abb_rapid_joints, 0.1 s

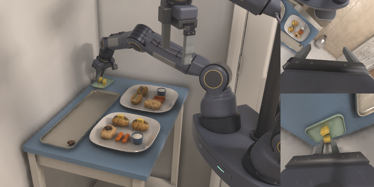R joints 42 58 -54 48 46 46 -16, 375 -812 40, 16 -37 -91, 91 42 -1, 23. L joints -45 20 -4 58 -15 114 37, 373 60 482, 0 0 -100, 0 100 0, 110. Torso joints 551. Base. Camera 727 761 766, -31 -83 -46, -94 34 1
T_ROB_R: MoveAbsJ [41.6,58.1,-54.2,47.6,45.9,46.4,-16.0], vmax, fine, tool0;
T_ROB_R: g_MoveTo 23.3;
T_ROB_L: MoveAbsJ [-45.1,20.2,-3.8,58.4,-14.9,114.2,36.7], vmax, fine, tool0;
T_ROB_L: g_MoveTo 110.0;
Set_torso [550.6];
Set_base [0.0,0.0,0.0];

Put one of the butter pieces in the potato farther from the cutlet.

T_ROB_R: MoveAbsJ [40.0,54.1,-54.7,49.7,44.4,48.1,-17.2], vmax, fine, tool0;
T_ROB_R: g_MoveTo 22.7;
T_ROB_L: MoveAbsJ [-45.1,20.1,-3.8,58.5,-14.9,114.2,36.7], vmax, fine, tool0;
Set_base [0.1,-0.1,0.0];
